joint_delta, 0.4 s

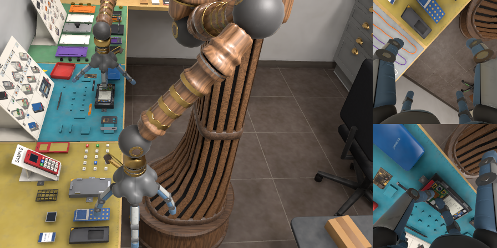R joints 56 77 -123 134 57 -78 -5, 416 -186 874, 0 0 -100, 0 100 0, 11, tips 0 -15 179, 138 0 165, 0 15 178, -146 0 157. L joints 107 124 -133 122 -75 39 -95, 262 686 1020, 0 0 -100, 0 -100 0, 195, tips 0 110 179, 110 0 179, 0 -110 179, -110 0 179. Torso joints 416. Base. Camera 255 1367 1937, -13 -76 -64, -99 9 9

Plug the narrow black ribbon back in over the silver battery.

R499521523521527492507501t500500500i507500494m500500500r500500500 L500501501500501500499500 B500500500
